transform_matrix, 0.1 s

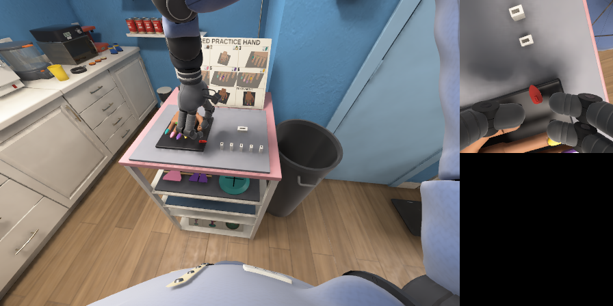R 551 118 80, 0 0 -100, -89 45 0, 22, tips 0 -23 159, 15 22 160, -15 22 160. Camera 134 0 431, 67 2 -74, 3 -100 0
matrix: -0.449 -0.893 0.003 0.551 -0.893 0.449 0.002 0.118 -0.003 -0.002 -1.000 0.080; gripper: 0.022; thumb: 0.000 -0.023 0.159; index: 0.015 0.022 0.160; middle: -0.015 0.022 0.160

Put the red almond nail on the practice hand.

matrix: -0.451 -0.893 0.002 0.550 -0.893 0.451 0.003 0.118 -0.003 -0.001 -1.000 0.080
